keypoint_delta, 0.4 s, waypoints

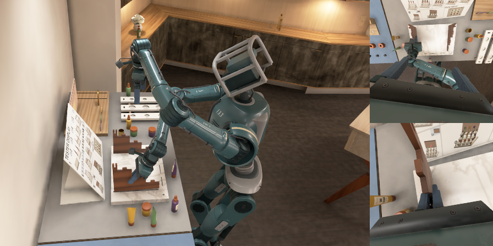R -132 1118 1100, -54 84 -10, -17 1 99, 8. L -113 737 1227, 0 100 0, 10 0 100, 110. Base. Camera 1188, 6 58 82, 99 -10 0

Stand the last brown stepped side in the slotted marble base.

R499505496498500508501500493 L500500500 B500500500
